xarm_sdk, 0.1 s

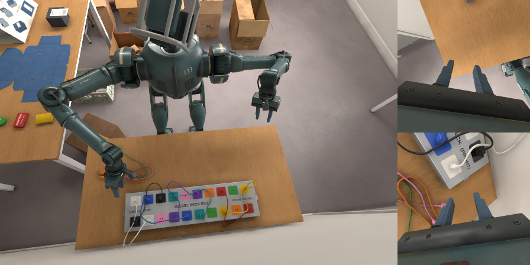R 562 -285 135, 49 -12 -86, 84 -18 51, 42. L 315 397 256, 34 12 -93, -52 -80 -30, 42. Base. Camera 711 19 1045, -40 8 -91, 10 99 4
right.set_servo_cartesian([561.9, -285.3, 134.6, 149.4, 0.9, 77.4])
right.set_gripper_position(323)
left.set_servo_cartesian([315.2, 397.2, 255.9, -162.2, -12.2, -37.1])
left.set_gripper_position(322)
base.move(0.0, 0.0, 0.0)

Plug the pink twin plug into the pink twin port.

right.set_servo_cartesian([551.3, -296.2, 130.8, 151.8, 6.6, 84.6])
left.set_servo_cartesian([315.2, 397.4, 256.1, -162.2, -12.1, -37.1])
